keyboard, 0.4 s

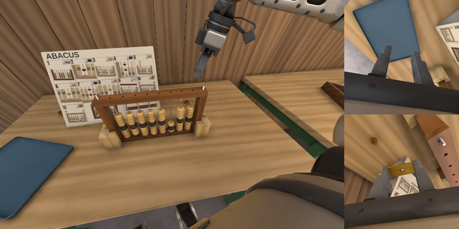R 90 167 388, -25 97 6, -22 0 -98, 40. L -529 145 208, 0 100 -1, 65 1 76, 36. Base. Head -23 44. Camera 396, 0 70 72, 100 0 0

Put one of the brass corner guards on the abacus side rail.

R> d7 r10 s52 q16 x10
